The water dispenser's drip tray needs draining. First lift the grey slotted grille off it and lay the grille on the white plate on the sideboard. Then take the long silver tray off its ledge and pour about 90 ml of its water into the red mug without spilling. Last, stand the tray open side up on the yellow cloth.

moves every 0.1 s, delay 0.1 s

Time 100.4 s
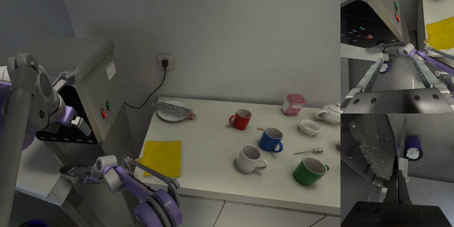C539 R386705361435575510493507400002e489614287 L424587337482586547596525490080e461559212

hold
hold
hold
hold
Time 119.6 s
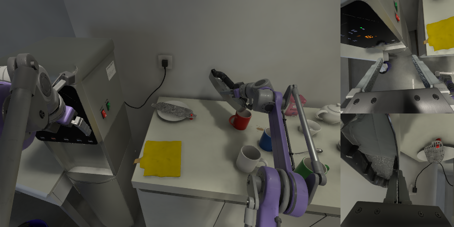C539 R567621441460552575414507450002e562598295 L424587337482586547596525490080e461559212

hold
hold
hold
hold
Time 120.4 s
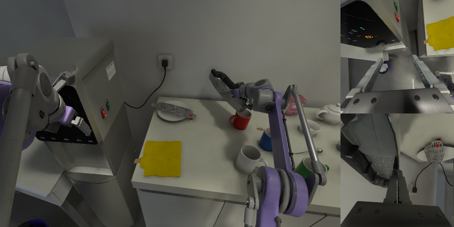C539 R567621441460552575414507450002e562598295 L424587337482586547596525490080e461559212

R501497502502500501500
R502496503503500502500
R502496504504500502500
R502496504504500502500
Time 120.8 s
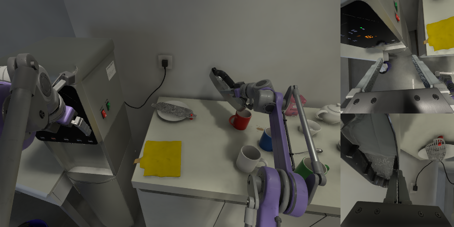C539 R568620442459548577414507450002e562599296 L424587337482586547596525490080e461559212

R502497503503501501500
R501498501502501501500
R500498500
R501498500501500500500
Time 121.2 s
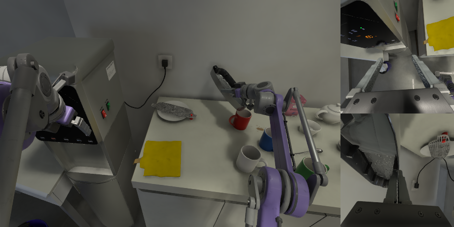C539 R568619443459545579413507451002e563598295 L424587337482586547596525490080e461559212

hold
R500499500501499500500
R500498500
R500498500501500500500
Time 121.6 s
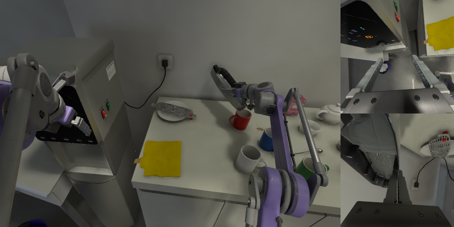C539 R569619443458544579414507450002e563599295 L424587337482586547596525490080e461559212

R500499500502500501500
R500499500
R501498500
R500498500501500500500
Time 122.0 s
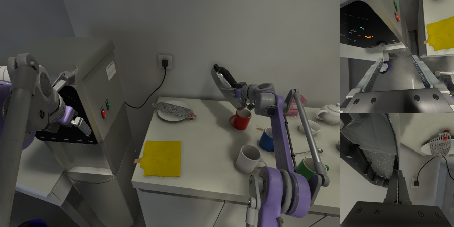C539 R569618444457542580414507450002e563598295 L424587337482586547596525490080e461559212

hold
R500499499501500500500
R500498499501500500500
R501498500501500500500
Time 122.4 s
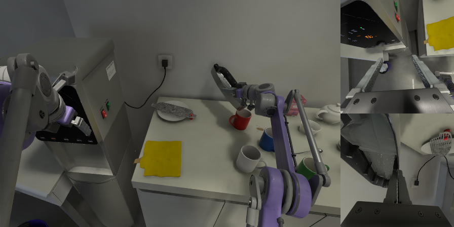C539 R569618444457540581413507450002e563597294 L424587337482586547596525490080e461559212

R501499500501500500500
R500499499501500501500
R500498499
R500498499501500500500
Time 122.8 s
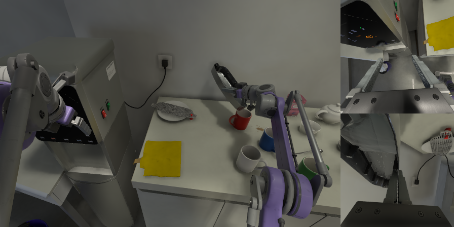C539 R569617443456539581413507450002e563597294 L424587337482586547596525490080e461559212

hold
R500499499501500500500
R501498499502500500500
hold
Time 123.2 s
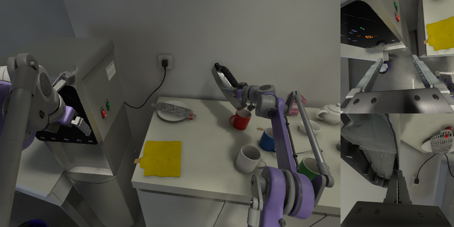C539 R569617443456537582413507451002e563596293 L424587337482586547596525490080e461559212

R500498499501500501500
R500498499501500501500
hold
R501499499501500500500
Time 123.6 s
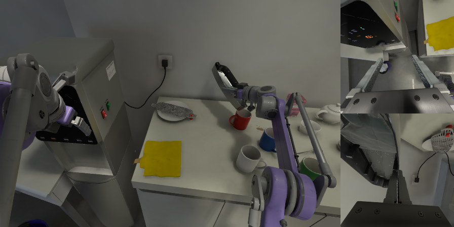C539 R569616443456535583413507451002e563595293 L424587337482586547596525490080e461559212

R501498499502500501500
hold
R500498499501500500500
R500498498501500500500
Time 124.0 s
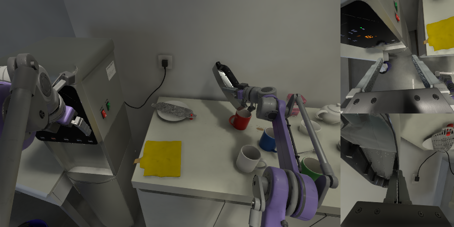C539 R569616443455533583413507451002e563594292 L424587337482586547596525490080e461559212

R501498498502500501500
hold
R501499499501500500500
R500498499502500500500
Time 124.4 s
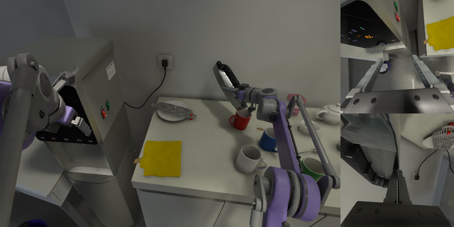C539 R570615442455531584413507451002e563593292 L424587337482586547596525490080e461559212

R500498499
R501498498501500501500
R501498498502500501500
R501498498502500501500
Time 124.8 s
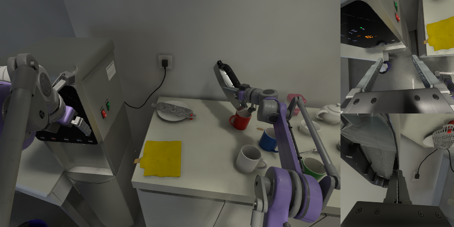C539 R570615442455528585413507451002e563592291 L424587337482586547596525490080e461559212

R501498499502500501500
R501498499
R500498498502500500500
R500497498502500501500
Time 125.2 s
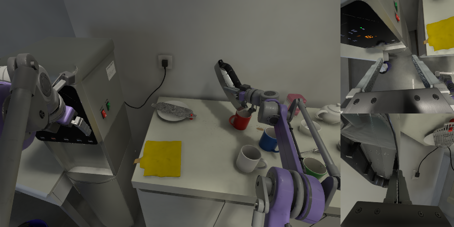C539 R570614441454525585413507451002e563591290 L424587337482586547596525490080e461559212

R501498498502500501500
R501498498502500501500
R501498498502500501500
R501498498502500501500
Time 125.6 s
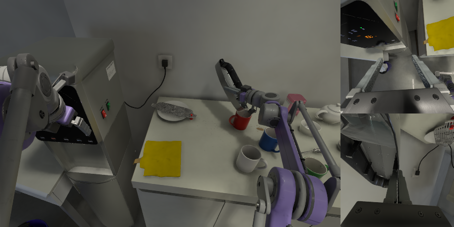C539 R571613440454521586413507452002e563590289 L424587337482586547596525490080e461559212

R501497498502500501500
R501497498502500501500
R501498498502500501500
R501498498503500501500
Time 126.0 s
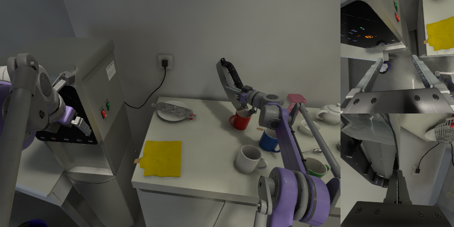C539 R571612439454518587413506452002e563589288 L424587337482586547596525490080e461559212

R502498498503500501500
R502497497503500501500
R502497497503500501500
R502497497502500501500
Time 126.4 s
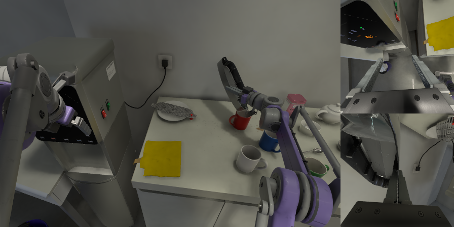C539 R572611438453513587412507452002e564588288 L424587337482586547596525490080e461559212

R502498497502500502500
R501497497503500502500
R501497497504500502500
R502497497504500502500
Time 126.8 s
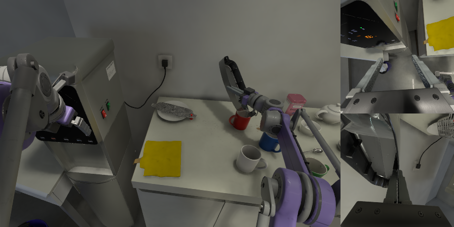C539 R573610437453507588412506453002e564588287 L424587337482586547596525490080e461559212

R502497496504500502500
R502497496504500502500
R502497496504500502500
R502497495504500502500
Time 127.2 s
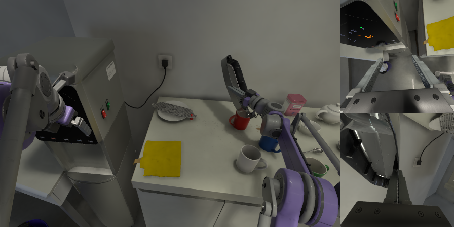C539 R574609435453501588412506453002e564587286 L424587337482586547596525490080e461559212

R503498495504500502500
R503498496504500502500
R502498498
R501499498501500501500
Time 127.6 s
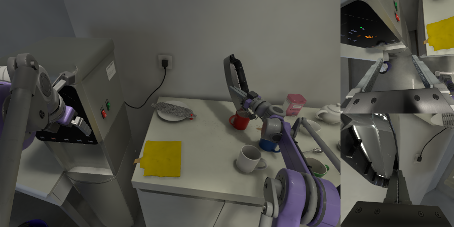C539 R575608434453495588412506453002e565587286 L424587337482586547596525490080e461559212

R500499499
R500499500501500500500
hold
hold
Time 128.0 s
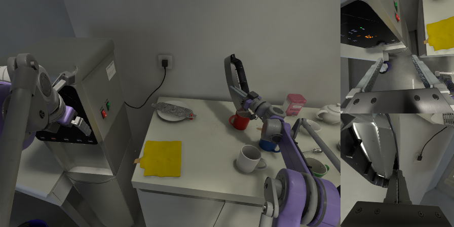C539 R575608434453494588412506453002e565587286 L424587337482586547596525490080e461559212

hold
hold
hold
hold
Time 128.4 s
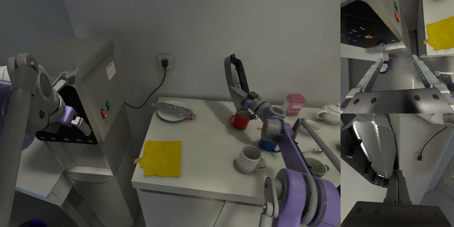C539 R575608434453494588412506453002e565587286 L424587337482586547596525490080e461559212

hold
hold
hold
hold
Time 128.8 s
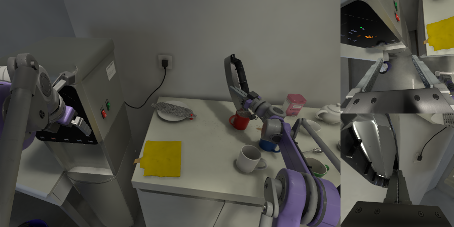C539 R575608434453494588412506453002e565587286 L424587337482586547596525490080e461559212

hold
hold
hold
hold
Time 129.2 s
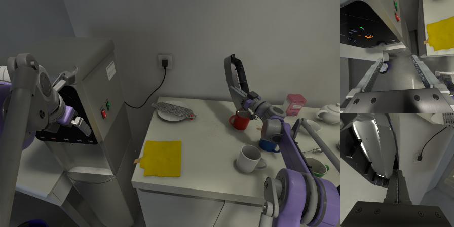C539 R575608434453494588412506453002e565587286 L424587337482586547596525490080e461559212

hold
hold
hold
hold
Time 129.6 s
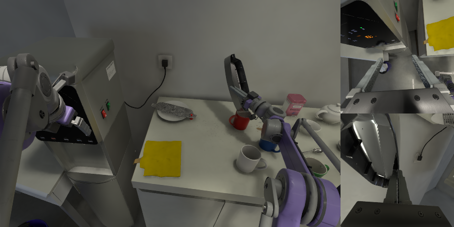C539 R575608434453494588412506453002e565587286 L424587337482586547596525490080e461559212

hold
hold
hold
hold
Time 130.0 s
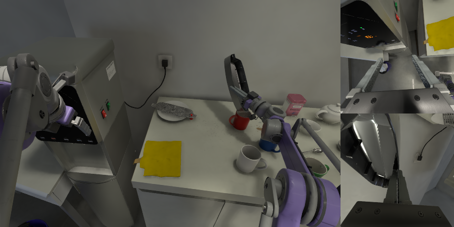C539 R575608434453494588412506453002e565587286 L424587337482586547596525490080e461559212

hold
hold
hold
hold
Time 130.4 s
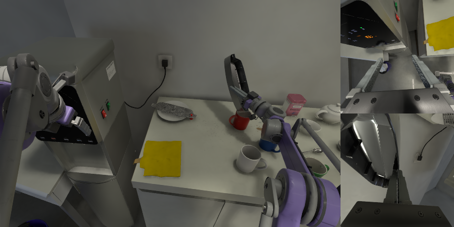C539 R575608434453494588412506453002e565587286 L424587337482586547596525490080e461559212

hold
hold
hold
hold
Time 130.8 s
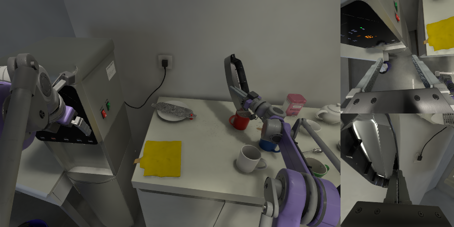C539 R575608434453494588412506453002e565587286 L424587337482586547596525490080e461559212

hold
hold
hold
hold
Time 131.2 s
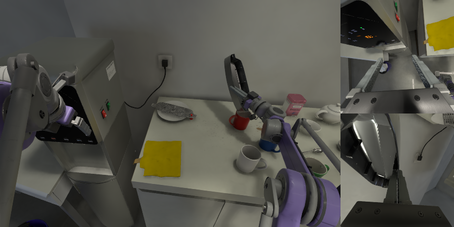C539 R575608434453494588412506453002e565587286 L424587337482586547596525490080e461559212

hold
hold
hold
hold
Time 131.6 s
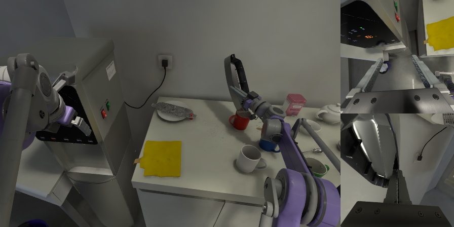C539 R575608434453494588412506453002e565587286 L424587337482586547596525490080e461559212

hold
hold
hold
hold
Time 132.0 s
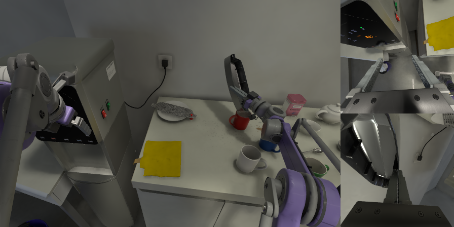C539 R575608434453494588412506453002e565587286 L424587337482586547596525490080e461559212

hold
hold
hold
hold
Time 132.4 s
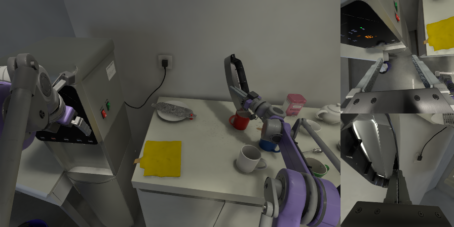C539 R575608434453494588412506453002e565587286 L424587337482586547596525490080e461559212

hold
hold
hold
hold
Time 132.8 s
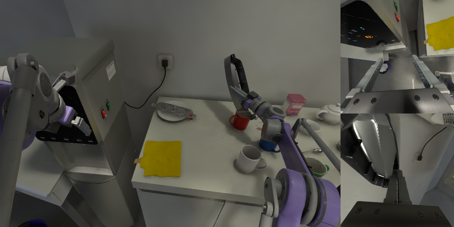C539 R575608434453494588412506453002e565587286 L424587337482586547596525490080e461559212

hold
hold
hold
hold
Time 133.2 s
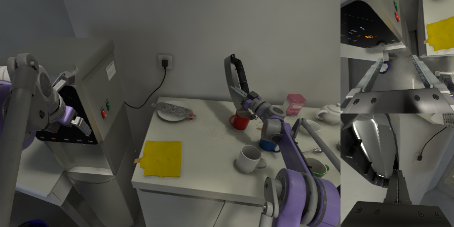C539 R575608434453494588412506453002e565587286 L424587337482586547596525490080e461559212

hold
hold
hold
hold
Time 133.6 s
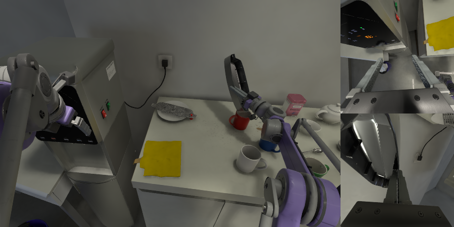C539 R575608434453494588412506453002e565587286 L424587337482586547596525490080e461559212

hold
hold
hold
hold
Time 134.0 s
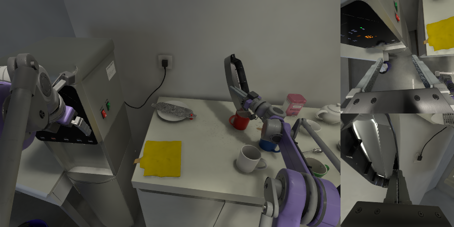C539 R575608434453494588412506453002e565587286 L424587337482586547596525490080e461559212

hold
hold
hold
hold
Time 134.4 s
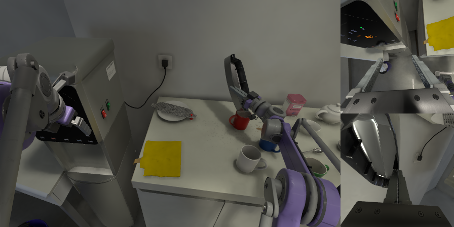C539 R575608434453494588412506453002e565587286 L424587337482586547596525490080e461559212

hold
hold
hold
hold
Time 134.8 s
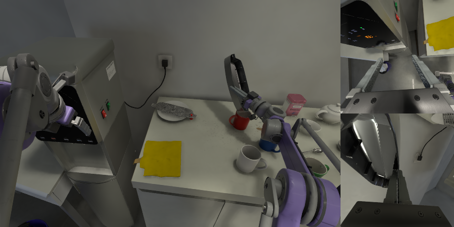C539 R575608434453494588412506453002e565587286 L424587337482586547596525490080e461559212

hold
hold
hold
hold
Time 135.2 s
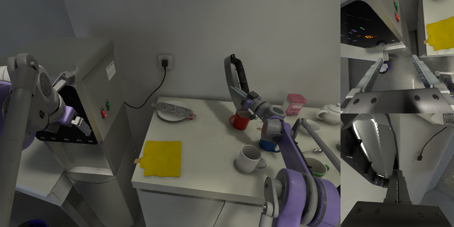C539 R575608434453494588412506453002e565587286 L424587337482586547596525490080e461559212

hold
hold
hold
hold
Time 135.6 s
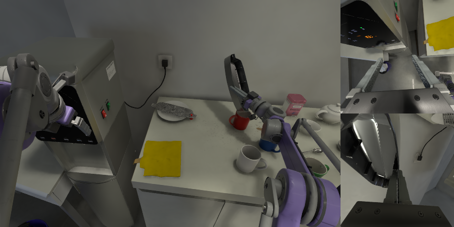C539 R575608434453494588412506453002e565587286 L424587337482586547596525490080e461559212

hold
hold
R499500501499500499500
R498500502497500498500
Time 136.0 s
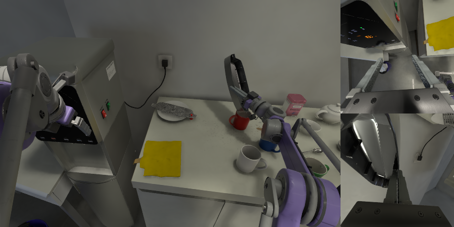C539 R575608434453495588412506453002e565587286 L424587337482586547596525490080e461559212

R498500504496500498500
R497501505496500497500
R496501506495500496500
R495502507493500496500
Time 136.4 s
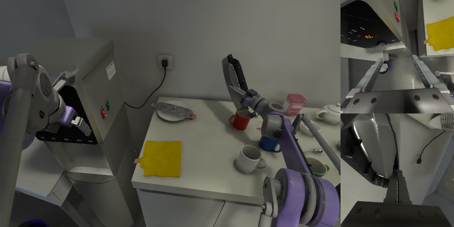C539 R573609436453505588412506453002e564587286 L424587337482586547596525490080e461559212

R494502507492500495500
R494503508491500494500
R494504507490500494500
R493505504489500493500
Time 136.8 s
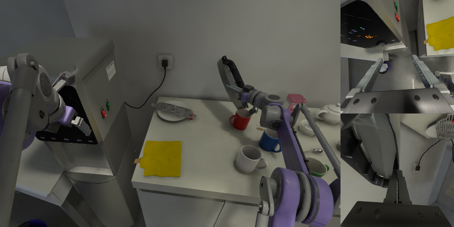C539 R571610439454520586413507452002e563589288 L424587337482586547596525490080e461559212

R492505500489500493500
R490506494489500493500
R487508489490500494500
R482508483493500495500
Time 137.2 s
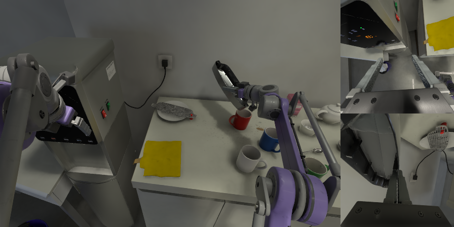C539 R566613437457539581413507451002e560587287 L424587337482586547596525490080e461559212

R476509479495500497500
R473509476496500498500
R472508475497500498500
R471508474498500498500
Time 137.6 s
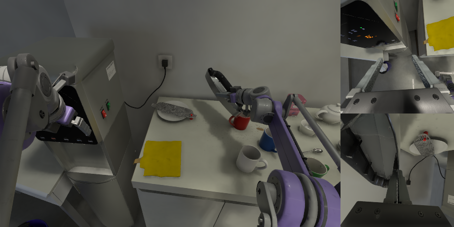C539 R553618426459546579413507451002e554576278 L424587337482586547596525490080e461559212

R471509474498500498500
R471509475497500498500
R471508475497499499500
R472508474498499499500
